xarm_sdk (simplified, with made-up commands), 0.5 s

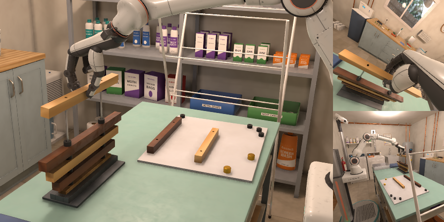R 834 57 305, 12 0 -99, 99 -10 12, 20, tips 21 49 176, 33 89 177, 9 92 177, -15 61 79, -31 60 72. Base. Camera 221 1047 664, 32 -88 -34, -94 -35 2
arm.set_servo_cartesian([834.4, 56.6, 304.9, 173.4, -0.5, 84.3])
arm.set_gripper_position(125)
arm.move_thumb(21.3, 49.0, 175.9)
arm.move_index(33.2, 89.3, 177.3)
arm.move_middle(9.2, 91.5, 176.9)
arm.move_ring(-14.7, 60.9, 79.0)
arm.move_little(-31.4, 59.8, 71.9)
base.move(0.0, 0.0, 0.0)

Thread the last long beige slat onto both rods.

arm.set_servo_cartesian([840.0, 56.9, 286.2, 177.9, -0.4, 84.3])
arm.set_gripper_position(34)
arm.move_thumb(23.7, 75.8, 166.5)
arm.move_index(31.3, 74.4, 172.4)
arm.move_middle(7.9, 78.5, 171.7)
arm.move_ring(-14.2, 60.7, 79.4)
arm.move_little(-30.7, 59.7, 71.9)
base.move(0.0, 0.1, 0.0)
